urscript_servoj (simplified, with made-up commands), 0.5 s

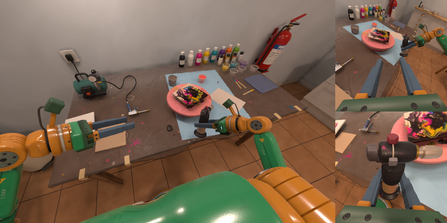R joints -19 34 32 121 -108 77 -15, 355 -255 119, 59 42 -69, 31 -91 -29, 37. L joints 22 44 -6 131 -88 72 2, 347 44 275, 30 -85 -42, -81 -46 36, 41. Torso joints 773. Camera 124 -23 585, 59 -18 -79, -29 -96 0
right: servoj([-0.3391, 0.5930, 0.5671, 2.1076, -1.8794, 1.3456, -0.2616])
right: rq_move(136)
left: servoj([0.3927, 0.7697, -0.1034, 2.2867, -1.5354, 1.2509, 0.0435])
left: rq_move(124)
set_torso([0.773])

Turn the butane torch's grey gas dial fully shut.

right: servoj([0.0799, 0.5831, 0.0807, 2.2025, -2.0052, 1.5500, 0.3376])
right: rq_move(168)
left: servoj([0.8379, 0.6333, -0.4537, 2.2429, -1.7691, 1.4625, 0.6412])
